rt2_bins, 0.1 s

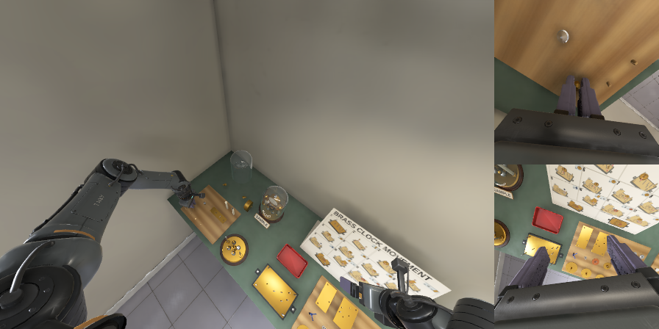R 404 -249 347, 24 9 -97, 35 -94 0, 94. L 370 524 22, 0 1 -100, -94 -34 0, 11. Base. Camera 221 40 966, 49 32 -81, 55 -84 0

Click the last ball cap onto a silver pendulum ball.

0 128 128 128 128 128 128 0 127 118 138 128 128 131 255 128 128 128
